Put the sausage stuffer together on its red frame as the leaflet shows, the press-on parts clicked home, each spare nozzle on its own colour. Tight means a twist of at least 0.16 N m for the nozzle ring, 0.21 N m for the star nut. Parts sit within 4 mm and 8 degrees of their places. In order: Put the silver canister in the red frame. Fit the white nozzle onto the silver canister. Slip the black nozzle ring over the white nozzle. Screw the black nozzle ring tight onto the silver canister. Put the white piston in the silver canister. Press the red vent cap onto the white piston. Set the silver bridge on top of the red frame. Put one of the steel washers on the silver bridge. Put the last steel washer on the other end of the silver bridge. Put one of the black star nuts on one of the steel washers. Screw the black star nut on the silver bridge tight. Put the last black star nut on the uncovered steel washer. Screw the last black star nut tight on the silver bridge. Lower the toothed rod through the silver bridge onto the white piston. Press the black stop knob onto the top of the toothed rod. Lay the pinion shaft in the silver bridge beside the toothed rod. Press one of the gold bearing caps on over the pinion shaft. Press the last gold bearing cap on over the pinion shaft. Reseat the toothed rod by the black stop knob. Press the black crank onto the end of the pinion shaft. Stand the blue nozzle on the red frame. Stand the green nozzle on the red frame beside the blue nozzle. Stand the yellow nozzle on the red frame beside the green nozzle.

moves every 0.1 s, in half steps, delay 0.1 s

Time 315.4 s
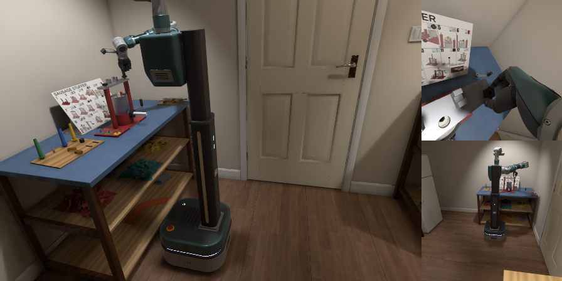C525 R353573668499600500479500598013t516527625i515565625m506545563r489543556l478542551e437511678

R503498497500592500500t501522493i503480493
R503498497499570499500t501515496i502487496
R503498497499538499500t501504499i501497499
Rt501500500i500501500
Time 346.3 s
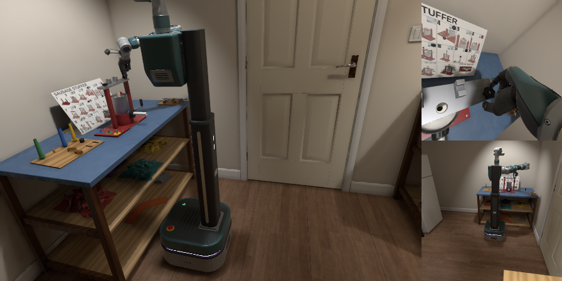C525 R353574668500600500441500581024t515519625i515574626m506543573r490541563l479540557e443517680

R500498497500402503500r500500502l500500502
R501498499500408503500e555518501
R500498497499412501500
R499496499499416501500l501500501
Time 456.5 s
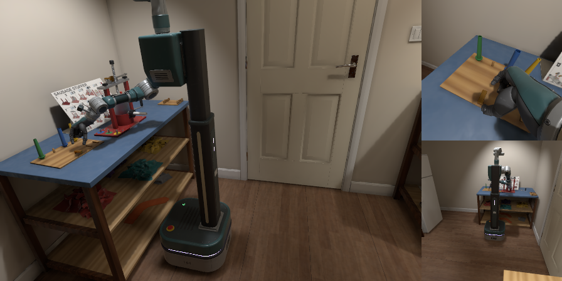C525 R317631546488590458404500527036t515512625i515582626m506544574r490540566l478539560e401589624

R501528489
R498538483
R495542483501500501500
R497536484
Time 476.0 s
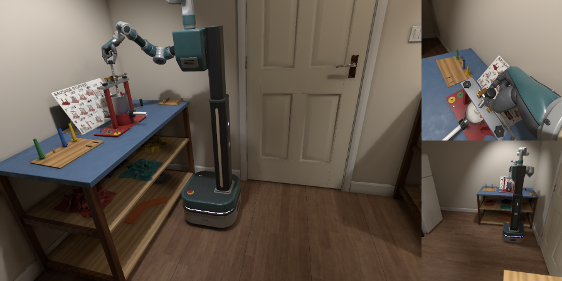C525 R346546645504595468403496476010t515529624i515563626m507545563r490543556l478541551e408552719

hold
R504496496
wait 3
Rt501506499i501494499
Rt501500500i500499500
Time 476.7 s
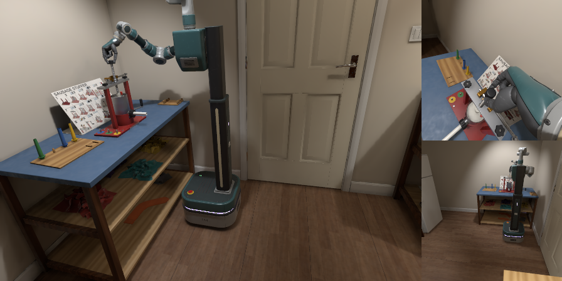C525 R346546644504595468403496476010t515529624i515563626m507545563r490543556l478541551e408552719

Rt500499500i500501500
Rt500498500i500501500
Rt500498500i500502500
Rt500498500i500503500
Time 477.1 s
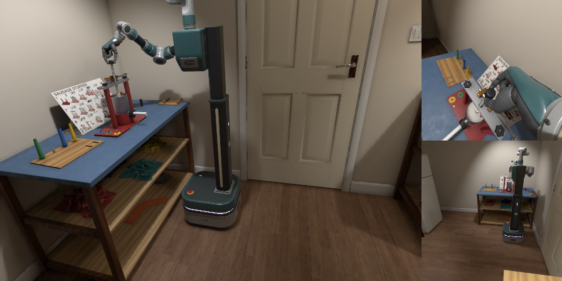C525 R346546644504595468403496476013t515527625i515565626m507545563r490543556l478541551e408552719

Rt500494500i500507500m500499504r500498504l500500502
Rt500495500m500499506r500499503l500499503
Rm500500506r500498507l501498506
Rm500500506
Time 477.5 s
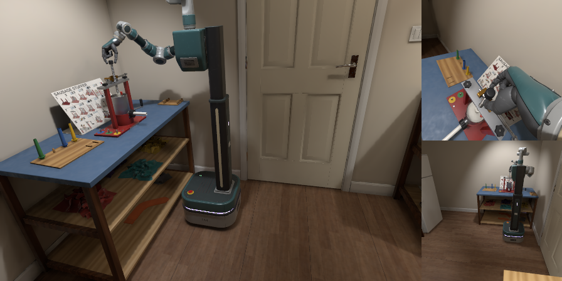C525 R346546644504595468403496476020t515522625i515571626m507544566r490542559l478541553e408552719

Rm500500505r500500504l500500503
Rm500499504r500500502l500500502
Rm500500502r500500502l500500502
hold
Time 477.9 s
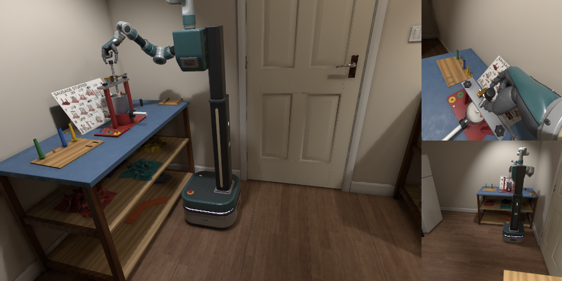C525 R346546644504595468403496476022t515521625i515573626m507543573r490541564l478540558e408552719

R503488497
R503468497r500500501
R502464496m500500501
R502480496
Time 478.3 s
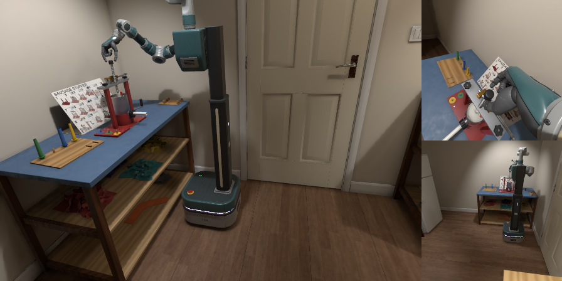C525 R347542644504595468403496476022t515521625i515573626m507544574r490541566l478539559e407550719

hold
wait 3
Rt500499500i500501500
Rt500492501i501510501m499501511
Rt500480501i504521501m498510532
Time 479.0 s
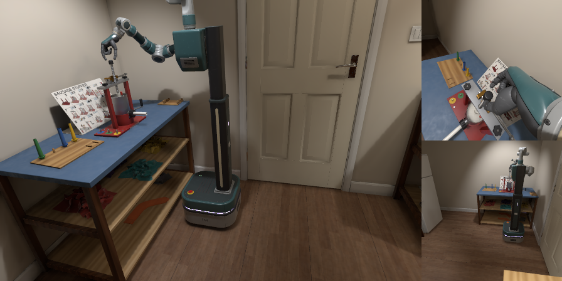C525 R347540644504595468403496476022t515521625i515573626m507544574r490541566l478539559e406548718

Rt500472500i507528499m498541547
Rt500475497m500555538
Ri505512497m502549517
Rm502528502
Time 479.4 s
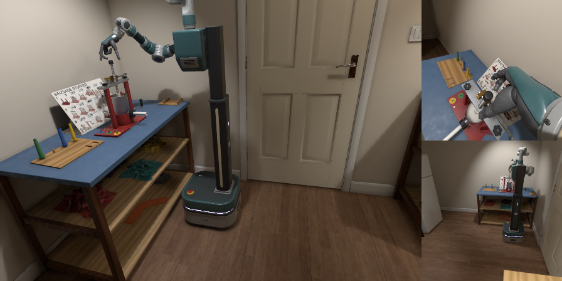C525 R347540644504595468403496476082t515493625i521601626m504579624r490541566l478539559e406548718

hold
Rm500504499
hold
hold
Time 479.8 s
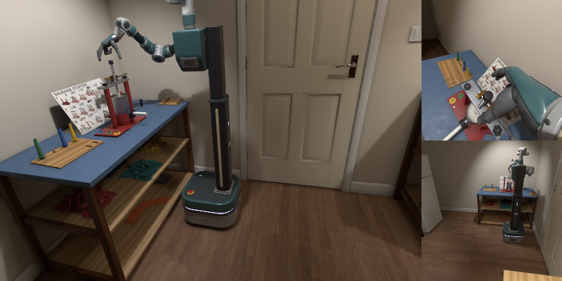C525 R347540644504595468403496476096t515488623i524606624m506606625r490541566l478539559e407548718

R500516511503496503500t500504501i500497501m500499500
R497534530506490503500t500512501i500489501m500493500
R497552552507484505500t500517501i500484501m500488500
R496556569510478505500t500514501i500487500m500488500
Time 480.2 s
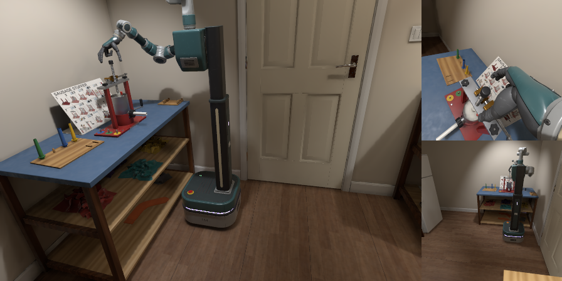C525 R346545649504595470404495471089t515496624i524598625m506602625r490541566l478539559e408551721

R495554583511474506500t500513500i500489500m500488500
R494544590512472508500t500513500i500487500m500488500
R492540592514472506500t500511500i500488500m500488500
R491538593513474505500t500503500i500495500m500488500
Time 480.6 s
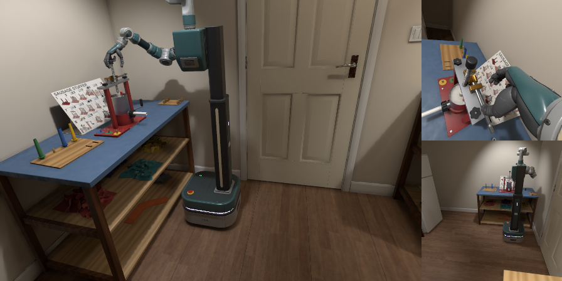C525 R344556668503598479412493453055t515513624i524581625m506586625r490541566l478539559e417556731

R489546589511476506500t500502500i500497500m500495500
R488558584510480505500t500502500i500498500m500495500
R490572575510482505500i500497500m500499500
R492580565508484503500t500501500i500499500m500498500
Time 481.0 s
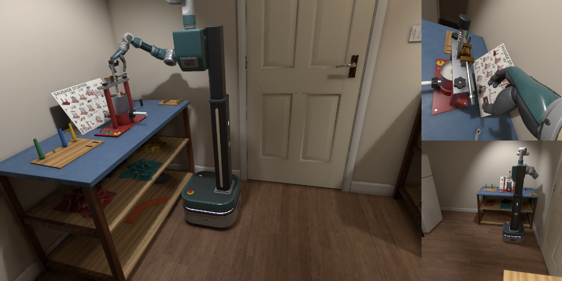C525 R341567687503599487421494439044t515517624i524576625m506577625r490541566l478539559e424559737

R492586556507486505500t500502500i500498500m500499500
R494590552506488503500t500501500i500501500
R494596546506490503500i500501500
R494596544506492503500i500501500e517524501
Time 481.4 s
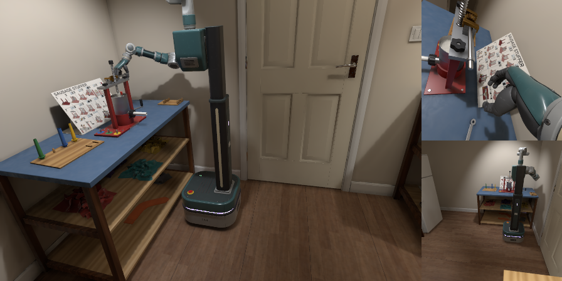C525 R339586700501600492427495431042t515519624i524575625m506576625r490541566l478539559e429564739

R497598541504492502500e514522498
R497598538504492502500
R497600535506492503500
R497598535506492503500
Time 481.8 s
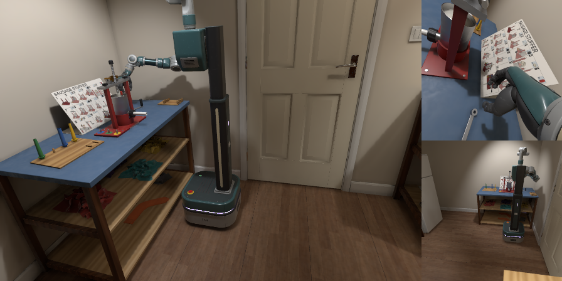C525 R338607709500600495432496427042t515519624i524575625m506576625r490541566l478539559e433570739

R497594532503492503500
R497586530503492503500
R499568523503494503500
R501548516504496502500
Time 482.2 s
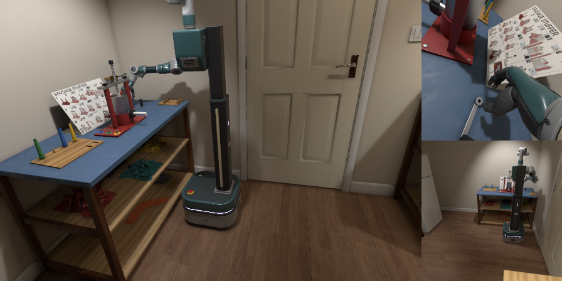C525 R336627716498600497436497423042t515519624i524575625m506576625r490541566l478539559e432575734

R501524507
hold
hold
R503498497
R503502497
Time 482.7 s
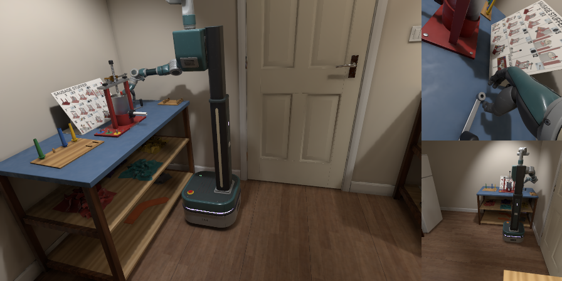C525 R336632718498600498437497422042t515519624i524575625m506576625r490541566l478539559e431576732

R503514497
R503526497
R502536496
R502540496
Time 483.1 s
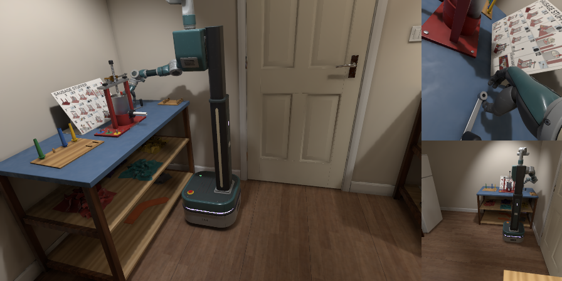C525 R336635718498600499437498422042t515519624i524575625m506576625r490541566l478539559e431577731

R502536496501498499500
R501526499
R501512499501500501500
hold
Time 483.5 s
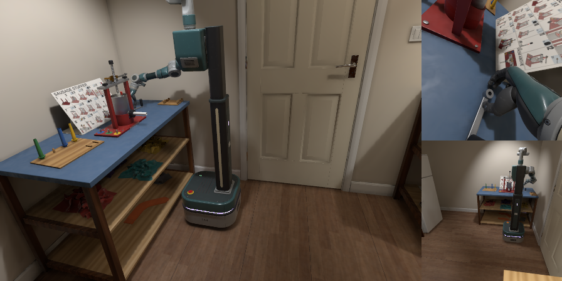C525 R336642718499600499438498422042t515518624i524575625m506576625r490541566l478539559e429578728

hold
Rt500502500i500497500m500497500
Rt500504500i500495500m500495500
Ri500495500m500495500
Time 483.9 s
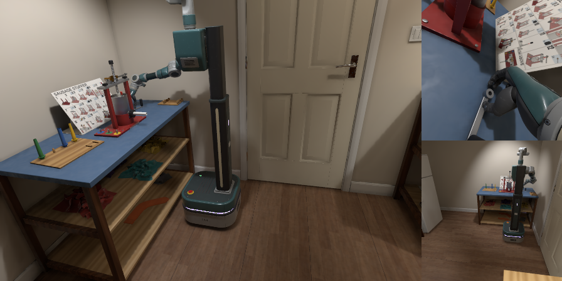C525 R336642718498600499437498422041t515519624i524575625m506575625r490541566l478539559e429578728

Rt500505500i500495500m500495500
Ri500495500m500495500
Rt499505500i500495500m500495500
R502504496t499506500i500495500m500495500
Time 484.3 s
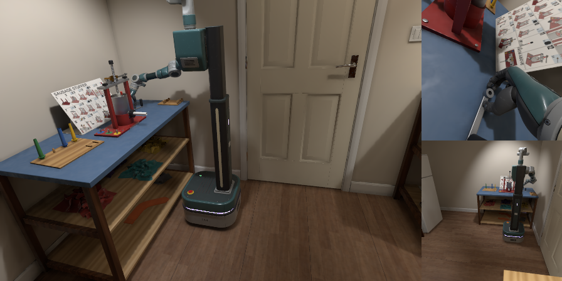C525 R336642718498600499437498422033t516520625i524568625m506568625r490541566l478539559e429578728

Ri500495500m500495500
Rt499507500i500495500m500495500
Rt500509499i500499500m500495500
Rm500501500
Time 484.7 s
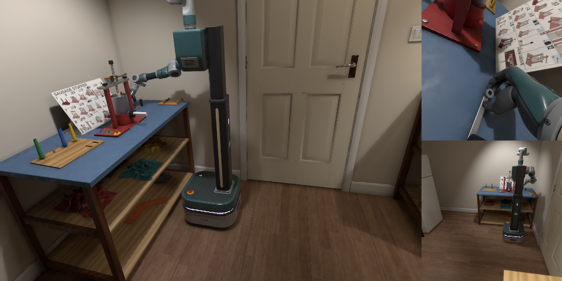C525 R336642718498600500437499422028t515520625i524563626m506563626r490541566l478539559e429578728

Rt500511499
Rm500501499
Rt500510499
Rt500510499
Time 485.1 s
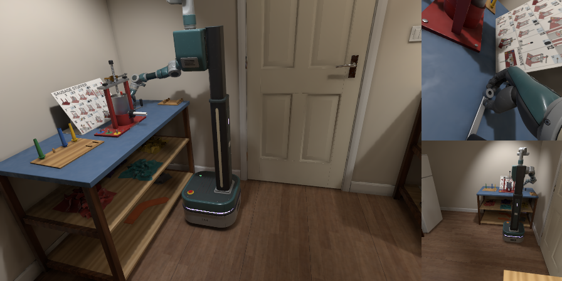C525 R336642718498600500437499422024t515525625i524564626m506564625r490541566l478539559e429578728

hold
Rt500509499
Rt500510499
hold
Rt500510499
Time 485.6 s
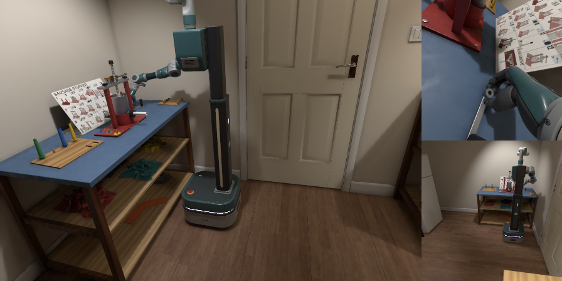C525 R336642718498600500437499422020t515529626i524564626m506564625r490541566l478539559e429578728

Rt501510497i499495499m500497499
Rt502520493i498489497m500491497r500500498l501500498
Rt503530487i497483494m499485494r500500497
Rt504532485i497482493m499485493l501500497
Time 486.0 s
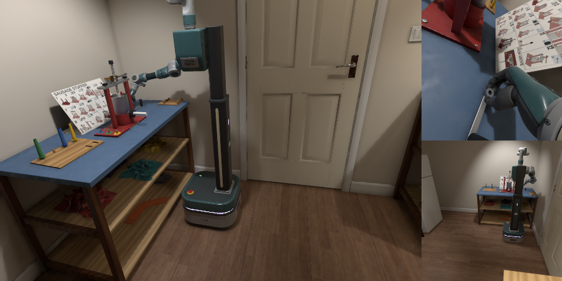C525 R336642718498600499437498422016t515532625i524563626m506563625r490541565l479539558e429578728

Rt504533485r500500497
Rt504532486r500500497l500500498
Rl500500498
Rr500500497l500500498
hold
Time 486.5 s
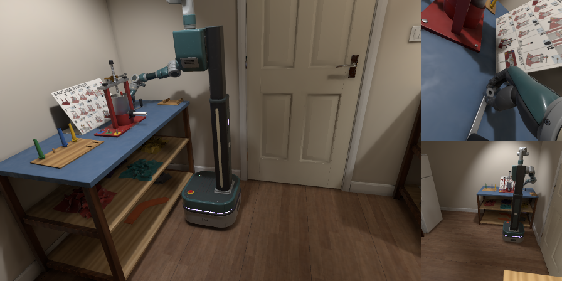C525 R336642718498600499437498422015t514533625i524563625m505562625r490540560l479540554e429578728

R503500497r500501497l500501498
R506480497497500503500
R507456496491498505500
R512434492478494515500r500501498l500501498
R518424487464490523500t504529488i498484494m500488495
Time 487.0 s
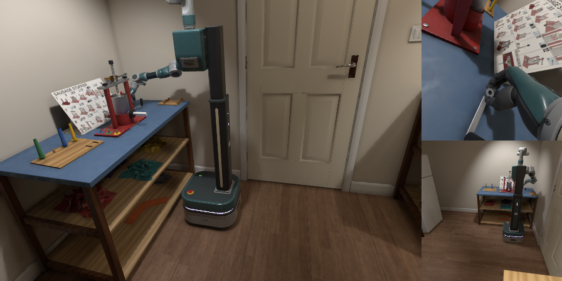C525 R336638718496600497438495422014t514533625i524563625m505562624r490541558l479541552e431578730

R522422482454490526500t505532486i498483494m500487494l500501499e536514518
R523426481449488528500r499501499e531516510
R525428477448488529500e523520498
R525428474448488529500e515524489
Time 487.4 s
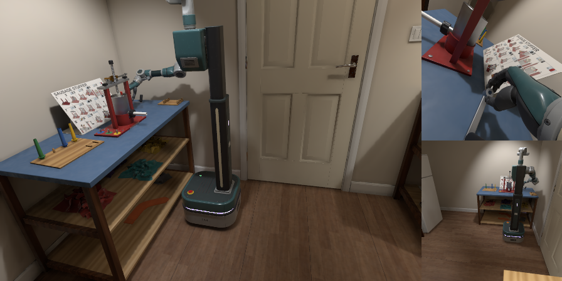C525 R340622714480592467448461424014t515533625i525562625m506562624r490542556l478542551e439581734

R525424468447486528500e509522483
R527424467448486526500
R527422467448486526500
R525420466448486526500
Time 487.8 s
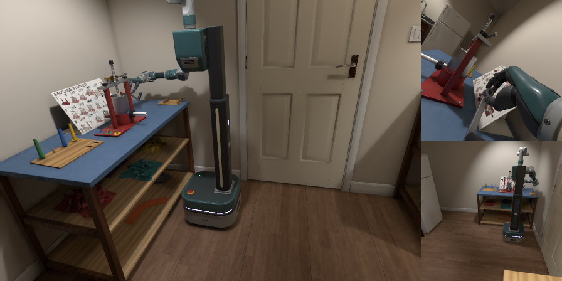C525 R345606708468568434466426441014t515533625i525562625m506562624r490543556l478542551e443587732

R527418464447486525500
R527418461447486525500
R526420463448488523500
R523426466454490521500
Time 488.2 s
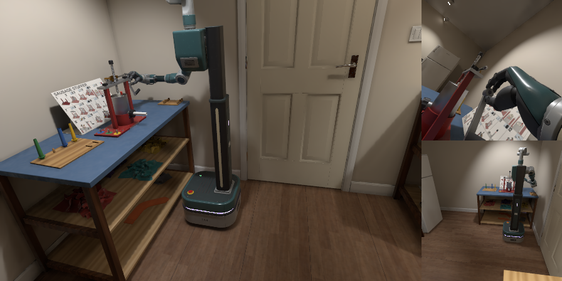C525 R351587701466531411487405472014t515533625i525562625m506562624r490543556l478542551e443592724

R518442472464492517500
R514458479473494512500e491508476
R508478488484496506500
R503492494t505532486i496482493
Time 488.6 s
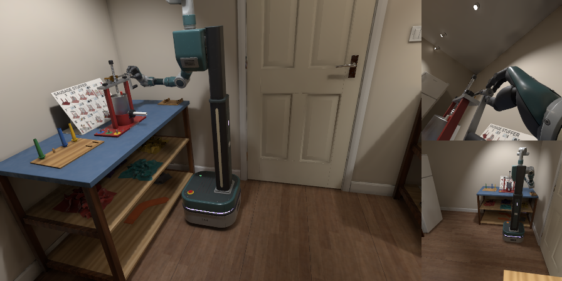C525 R354574695469502405500400498014t515533625i525562625m506562624r490543556l478542551e442597716

hold
hold
hold
R499496493504498502500
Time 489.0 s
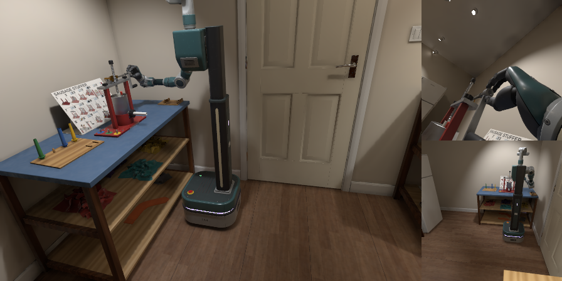C525 R355573695470499405501400501014t515533625i524562625m506562624r490543556l478542551e442597715

R496496490506496503500
R498496489506496503500
R499498487
R501498486
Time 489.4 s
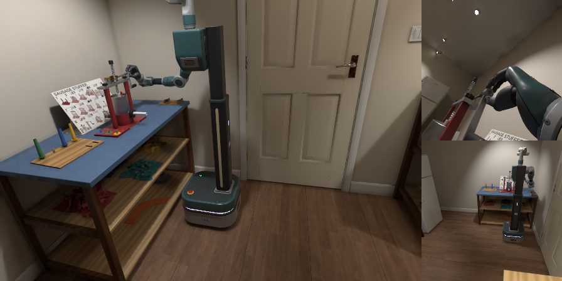C525 R354573693472501404503400498014t515533625i524562625m506562624r490543556l478542551e440595716

R498498486
R498498486
R498500486
R499500487
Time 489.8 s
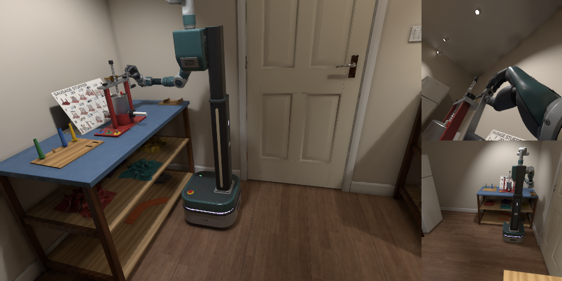C525 R353572691472501404503400498014t515533625i524562625m506562624r490543556l478542551e440596714

R499498487
R499498487
R499500487
R498500486
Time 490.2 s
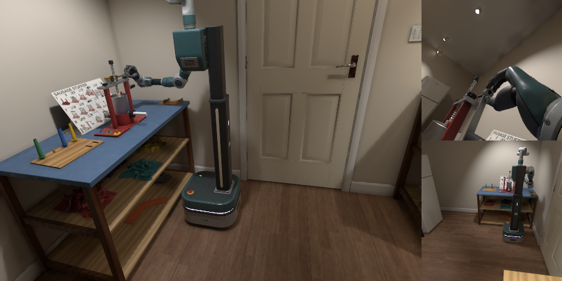C525 R353573689472501404503400498014t515533625i524562625m506562624r490543556l478542551e439596713

R498498486
R499498484
R498498483500500500500
R498498483
